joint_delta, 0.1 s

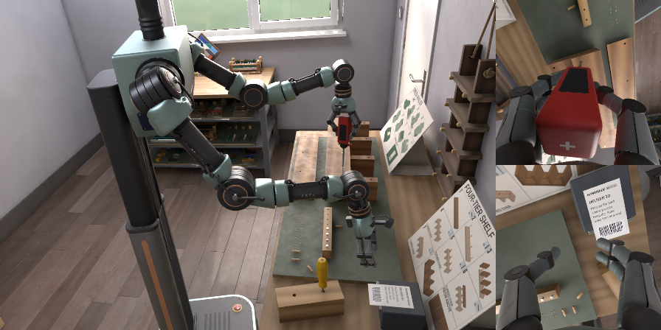R joints 25 7 65 0 -77 117, 603 -327 952, 23 -13 -97, -49 -87 0, 54, tips 0 -36 145, 12 35 146, -12 35 147. L joints 48 -10 58 -5 -104 -29, 646 136 1117, 4 -4 -100, -82 57 -5, 35, tips 0 24 144, 12 -28 146, -12 -28 147. Torso joints 932. Base. Camera 270 -1148 1784, 0 86 -51, 99 -6 -10

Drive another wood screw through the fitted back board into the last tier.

R502500497500500500501t500500500i500500500m500501500 L505500494500499501485t500467484i500531488m500528491 B500500500
